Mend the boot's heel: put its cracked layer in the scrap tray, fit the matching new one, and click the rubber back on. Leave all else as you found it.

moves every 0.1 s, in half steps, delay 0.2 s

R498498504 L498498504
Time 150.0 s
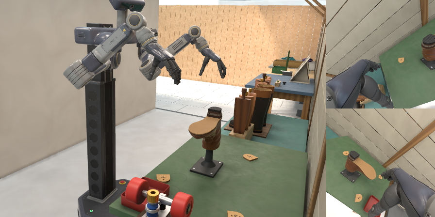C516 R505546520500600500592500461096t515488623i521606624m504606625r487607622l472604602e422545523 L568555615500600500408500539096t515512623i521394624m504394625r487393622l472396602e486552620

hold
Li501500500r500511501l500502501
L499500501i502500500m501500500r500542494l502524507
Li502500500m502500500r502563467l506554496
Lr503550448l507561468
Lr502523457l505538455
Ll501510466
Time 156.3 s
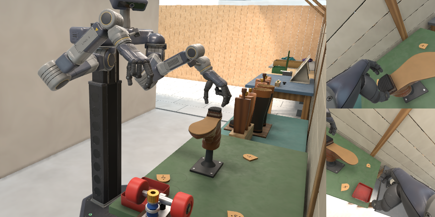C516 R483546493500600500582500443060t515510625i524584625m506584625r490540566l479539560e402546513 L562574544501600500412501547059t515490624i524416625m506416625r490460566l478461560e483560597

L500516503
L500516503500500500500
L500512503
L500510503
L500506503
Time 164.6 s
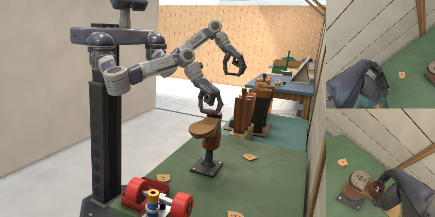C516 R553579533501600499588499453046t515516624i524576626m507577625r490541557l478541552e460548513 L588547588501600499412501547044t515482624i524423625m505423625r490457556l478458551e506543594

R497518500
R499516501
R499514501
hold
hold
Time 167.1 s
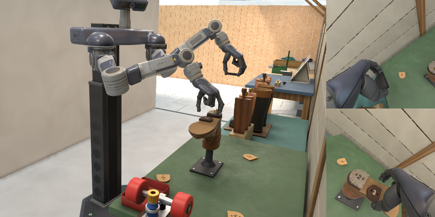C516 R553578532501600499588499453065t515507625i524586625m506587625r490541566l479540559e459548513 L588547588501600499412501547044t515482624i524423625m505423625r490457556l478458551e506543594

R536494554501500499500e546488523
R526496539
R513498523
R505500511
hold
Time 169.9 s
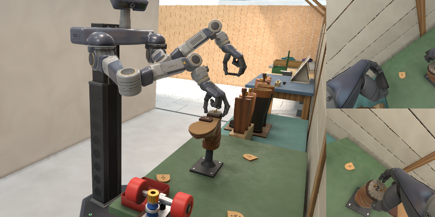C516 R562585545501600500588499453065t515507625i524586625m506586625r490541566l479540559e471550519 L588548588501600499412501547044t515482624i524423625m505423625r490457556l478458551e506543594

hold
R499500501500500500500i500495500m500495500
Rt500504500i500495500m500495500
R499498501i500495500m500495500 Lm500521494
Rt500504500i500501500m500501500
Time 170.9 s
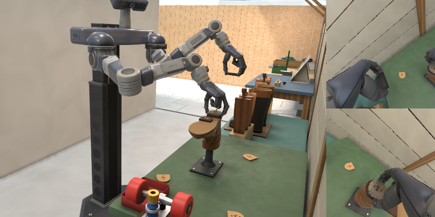C516 R562585545501600499588499453052t515513625i524580625m506580625r490541566l479540559e471550519 L588547588501600499412501547044t514482624i524423625m506422625r490457556l478458551e506543594

R497486503r500500497
R498478504t501517497l501501498e506484500
R498472504r500500497l500500498e506482500
R496470501500502500500e506480500
R492470500500504500500r500501497l500500498e501484499
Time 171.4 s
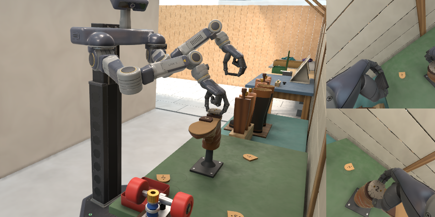C516 R563582545501600499588499453050t515514624i524579626m507579625r490541561l479541555e471548519 L588548588501600499412501547044t514482624i524423625m506422625r490457556l478458551e506543594

R476468489500508500500
R456466476500516500500 Lt505459485i498523495
R439470464500522500500t501518498r500501498l500501498 L499500501
R424476454500526500500e447490473
R415484448500528500500
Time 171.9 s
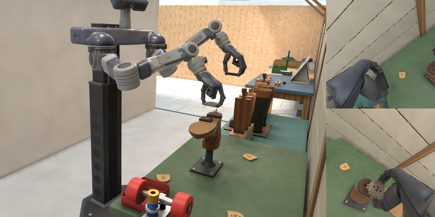C516 R556573541501600499583499445050t515513624i524578626m507578625r490541558l478541552e469544517 L588548588501600499412501547044t514482624i524423625m506422625r490457556l478458551e506543594

R414492446499528501500
R418500445499530501500
R420506443500530500500e433508484
R421512439501528501500e427510486 Lt506459484
R423518438501528501500e430516492
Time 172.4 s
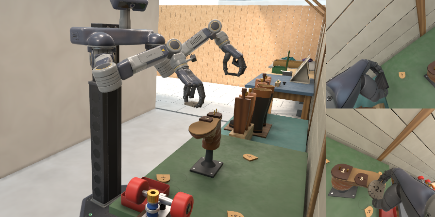C516 R535571527501600499567498426050t515513624i524578626m507578625r490542556l478542551e452545510 L588548588501600499412501547044t514482624i525423625m506422625r490457556l478458551e506543594

R426526438499528501500e435522498
R431532438499528501500e435522501
R437540438500528500500e440526506
R443548439500528500500e446530509
R447556440499528501500e454534513
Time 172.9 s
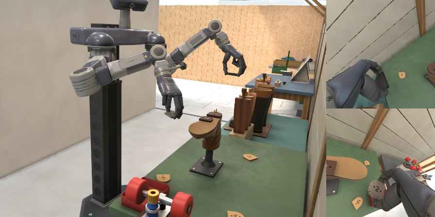C516 R513578507501600499542499409050t515513624i524578626m507578625r490542556l478542551e432549508 L588547588501600499412501547044t516482624i525423626m506423625r490457556l478458551e506543594

R453562440499530501500e463532513
R460568442500528500500e473532515
R468572445500528500500e483534514
R472576450499528499500e491534514
R476580451497528500500e501534513
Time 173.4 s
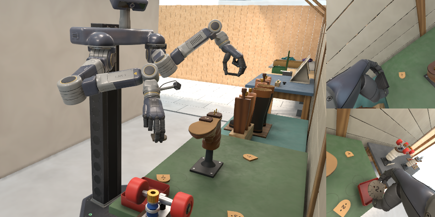C516 R500596489500600499516499401050t515513624i524578626m507578625r490542556l478542551e419559511 L588548588501600499412501547044t516482624i525423626m506423625r490457556l478458551e506543594

R480582453499528501500e511534512
R484584457500528500500e517534512
R487578463499526499500e521532511
R491566470497522500500e524526508
R495550480500516500500e522518506
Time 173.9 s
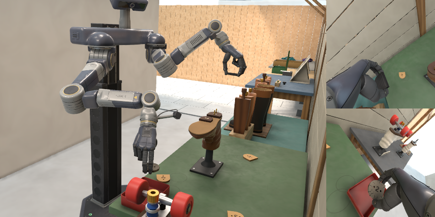C516 R495619475500600499489499401050t515513624i524578626m507578625r490542556l478542551e419568515 L588548588501600499412501547044t516482624i525423626m506423625r490457556l478458551e506543594

R498530489500510500500e515512505
R499514496497506500500e510506502
R499504501
hold
hold
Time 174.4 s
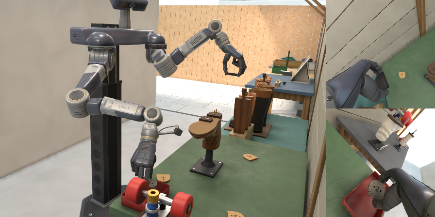C516 R494630471500600499478499403050t515513624i524578626m507578625r490542556l478542551e423573516 L588548588501600499412501547044t516482624i525423626m506423625r490457556l478458551e506543594

hold
hold
R500496503
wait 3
R500510506
R500524508
R500538506
R500546503
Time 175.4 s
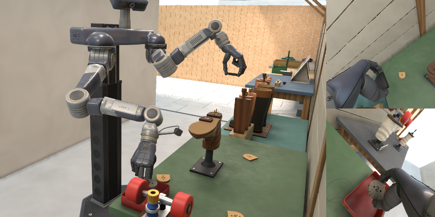C516 R494630471500600498477498403050t515513624i524578626m507578625r490542556l478542551e423573517 L588548588501600499412501547044t516482624i525423626m506423625r490457556l478458551e506543594

R500542503t502519498m499491498r500501499
R500530503
R500520503e506502500
R499514501
hold
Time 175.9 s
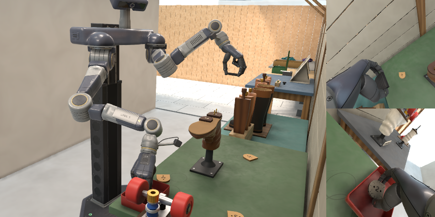C516 R494641471499600498477498403050t515513625i524578626m506578625r490543556l478542551e424578519 L588548588501600499412501547044t516482624i525423626m506423625r490457556l478458551e506543594

hold
hold
Rt500509499i500495499m500495499
Rt499500500i500499500m500499500
Rt500499500i500502500m500502500
Rt500498500i500503500m500503500
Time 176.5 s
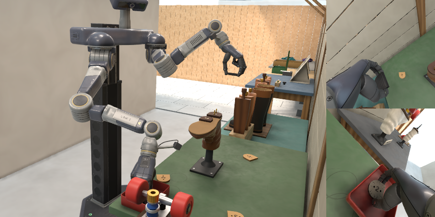C516 R494644471500600498477498403050t516513625i524578626m506578625r490543556l478542551e425578519 L588548588501600499412501547044t516482624i525423626m506423625r490457556l478458551e506543594

Rt500497500i500504500m500504500
Rt500494500i500507500m500507500r500499502l500499501
Rt500496500r500498506l501498505
Rr500499504l500499504
R500496503r500497504l501498504
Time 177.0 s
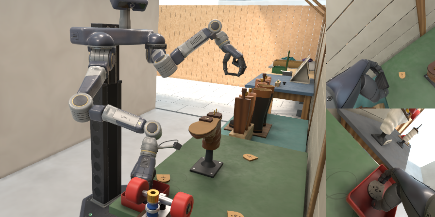C516 R494644471500600498477498403060t515508625i524583626m506583626r490543556l478541551e425578519 L588548588501600499412501547044t516482624i525423626m506423625r490457556l478458551e506543594

Rr500499505l500499504
R500488503t500501500l501499504
R500472503r500501503
R497458503r500500502
R494450505500498500500l500500501
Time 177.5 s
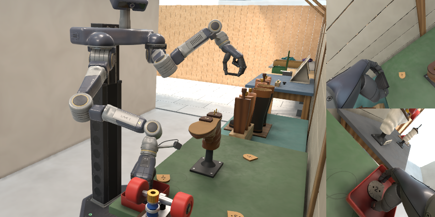C516 R494643471500600498477498403066t515506625i524587626m506587626r490540564l479539558e425578519 L588548588501600499412501547044t516482624i525423626m506423625r490457556l478458551e506543594

R485456514500496500500
R472472526500494500500e463492502
R472484546500490500500e459498508
R485488569500488500500e467506512
R510488584501486501500e490510510
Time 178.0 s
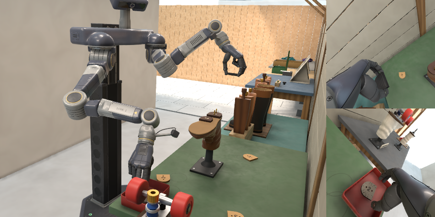C516 R490632474500600498480498402065t515507625i524587626m506587626r490540566l479539560e418575518 L588548588501600499412501547044t516482624i525423626m506423625r490457556l478458551e506543594

R537486589501486501500e518510502
R556490587500484500500e543510496
R568500579500484500500e560510494
R569512565500486500500e562512496
R558526547500488500500e554512502
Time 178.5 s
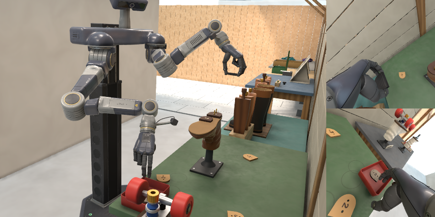C516 R495629496500600498494498400065t515507625i524587626m506587626r490540566l479539560e418577520 L588548588501600499412501547044t516482624i525423626m506423625r490457556l478458551e506543594

R540530531501490499500
R519524515501494499500
R507514507 Lt504459486i497524494
R503506506500498500500
R500502503
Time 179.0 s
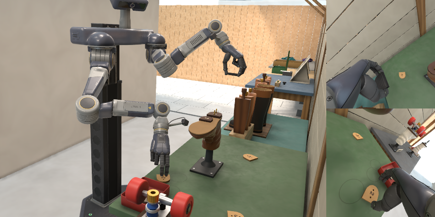C516 R509635507500600499504499400065t515507625i524587626m506587626r490540566l479539560e430580521 L588548588501600499412501547044t516482624i525423626m506423625r490457556l478458551e506543594

hold
hold
hold
R499508501
R497518503
R498520504
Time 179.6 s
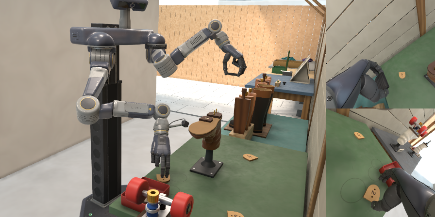C516 R509637507500600499505499400065t515507625i524587626m506587626r490540566l479539560e430581521 L588548588501600499412501547045t516483624i524423625m506423625r490457556l478458551e506543594

R498516504
R498514504500498500500
R499514501
R499512501
R500512503
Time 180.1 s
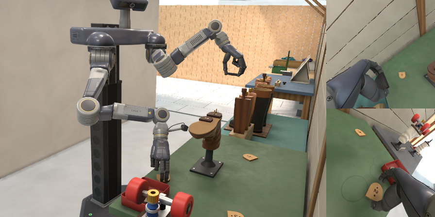C516 R509642508500600499505499400065t515507625i524587626m506587626r490540566l479539560e430583522 L588548588501600499412501547045t516483624i524423625m506423625r490457556l478458551e506543594

R500512503
R500510503e506498497
hold
Rt500504500i500498500m500497500
Rt500510500i500495500m500494499r500500498l500501498
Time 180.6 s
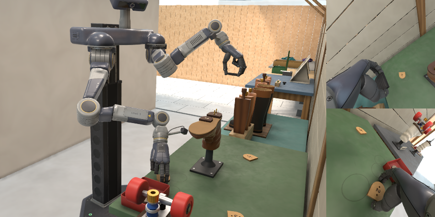C516 R509645507500600499505499400065t515507625i524587626m506587626r490540566l479539560e430583523 L588548588501600499412501547045t516483624i524423625m506423625r490457556l478458551e506543594

Rt501515499i499492500m500492499r500500497l501500497
Rt501514499m500494499l501501497
Rt501513498i500494499m500494499r500500497l501501497
Rt500512498i500493499m500493499r500500497
Rt500512499i500493499m500492499r500500497l500500498
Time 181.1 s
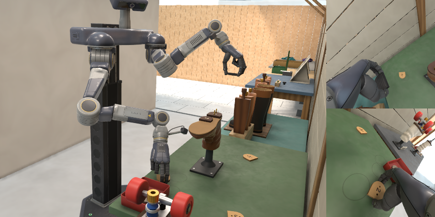C516 R509645508500600500506500400052t515514624i523581626m506581625r491540563l479539557e430583523 L588548588501600499412501547045t516483624i524423625m506423625r490457556l478458551e506543594

Rt500513499r500500497l500500498
R499496501l500500498 Lt503458485i498523494
R499488501r500501497l500501498
R498478504497494500500l500501498
R497470508497488500500
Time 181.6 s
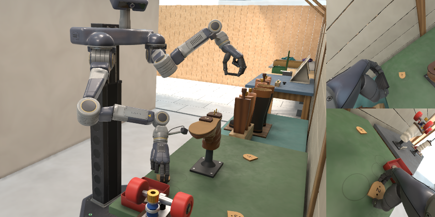C516 R509645508500600499505499400050t515514624i524579625m506579625r491540559l479540553e430583523 L588548588501600499412501547044t515483624i524423625m506423625r490457556l478458551e506543594

R495458515500478500500r499501499l500501499
R495448524500470500500
R495444530500464500500e471466481
R495444532500462500500t501513499r500502499e471462481
R496444534500464500500e475462482
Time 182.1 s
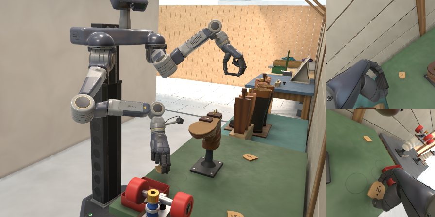C516 R508634511501600499525498403050t515514624i524579625m506579625r490541557l478542551e425580520 L588547588501600499412501547044t515483624i524423625m506423625r490457556l478458551e506543594

R499444534500464500500
R502446534500464500500
R504444534500464500500
R504444534500462500500
R506444533501462501500e491458484
